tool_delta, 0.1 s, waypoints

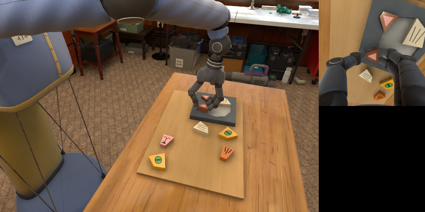R 189 557 792, -12 99 0, 99 12 0, 34, tips 0 -28 176, 15 27 177, -15 29 177. Base. Camera 1393, 0 58 81, 100 0 0

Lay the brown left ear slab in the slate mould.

R499501509500500499485t500507498i500495499m500494499 B500500500
